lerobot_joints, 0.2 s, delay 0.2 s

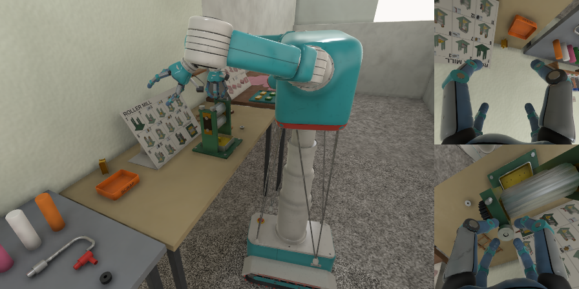R joints 82 42 -71 104 -91 90 -109, 426 -113 250, 1 0 -100, 99 13 1, 39, tips 0 -26 123, 26 0 123, 0 26 123, -26 0 123. L joints 97 68 -84 126 -127 80 -130, 523 241 381, 76 13 -63, -56 62 -55, 103, tips 0 59 123, 59 0 123, 0 -58 124, -59 0 123. Torso joints 488. Base. Camera 98 994 619, 26 -83 -49, -96 -26 -6
{"right_j1.pos": 82.2, "right_j2.pos": 42.4, "right_j3.pos": -70.7, "right_j4.pos": 104.4, "right_j5.pos": -90.6, "right_j6.pos": 90.1, "right_j7.pos": -109.3, "right_grip.pos": 31, "right_thumb_x.pos": 0.0, "right_thumb_y.pos": -26.5, "right_thumb_z.pos": 122.5, "right_index_x.pos": 26.0, "right_index_y.pos": 0.0, "right_index_z.pos": 122.7, "right_middle_x.pos": 0.0, "right_middle_y.pos": 25.8, "right_middle_z.pos": 122.8, "right_ring_x.pos": -25.8, "right_ring_y.pos": 0.0, "right_ring_z.pos": 122.7, "left_j1.pos": 97.4, "left_j2.pos": 68.3, "left_j3.pos": -84.2, "left_j4.pos": 125.8, "left_j5.pos": -127.5, "left_j6.pos": 79.9, "left_j7.pos": -129.8, "left_grip.pos": 82, "left_thumb_x.pos": 0.0, "left_thumb_y.pos": 58.7, "left_thumb_z.pos": 123.3, "left_index_x.pos": 58.7, "left_index_y.pos": 0.0, "left_index_z.pos": 123.4, "left_middle_x.pos": 0.0, "left_middle_y.pos": -58.1, "left_middle_z.pos": 123.6, "left_ring_x.pos": -58.7, "left_ring_y.pos": 0.0, "left_ring_z.pos": 123.4, "t1.pos": 488.2, "forward.pos": 0.0, "left.pos": 0.0, "turn_left.pos": 0.0}

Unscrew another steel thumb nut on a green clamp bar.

{"right_j1.pos": 82.0, "right_j2.pos": 42.2, "right_j3.pos": -70.4, "right_j4.pos": 104.7, "right_j5.pos": -91.1, "right_j6.pos": 90.5, "right_j7.pos": -58.7, "right_grip.pos": 31, "right_thumb_x.pos": 0.0, "right_thumb_y.pos": -26.7, "right_thumb_z.pos": 122.5, "right_index_x.pos": 26.4, "right_index_y.pos": 0.0, "right_index_z.pos": 122.6, "right_middle_x.pos": 0.0, "right_middle_y.pos": 26.3, "right_middle_z.pos": 122.8, "right_ring_x.pos": -26.2, "right_ring_y.pos": 0.0, "right_ring_z.pos": 122.6, "left_j1.pos": 97.4, "left_j2.pos": 68.3, "left_j3.pos": -84.2, "left_j4.pos": 125.8, "left_j5.pos": -127.5, "left_j6.pos": 79.9, "left_j7.pos": -129.8, "left_grip.pos": 82, "left_thumb_x.pos": 0.0, "left_thumb_y.pos": 58.9, "left_thumb_z.pos": 123.3, "left_index_x.pos": 59.1, "left_index_y.pos": 0.0, "left_index_z.pos": 123.6, "left_middle_x.pos": 0.0, "left_middle_y.pos": -58.4, "left_middle_z.pos": 123.5, "left_ring_x.pos": -59.1, "left_ring_y.pos": 0.0, "left_ring_z.pos": 123.6, "t1.pos": 488.2, "forward.pos": 0.0, "left.pos": 0.0, "turn_left.pos": 0.0}
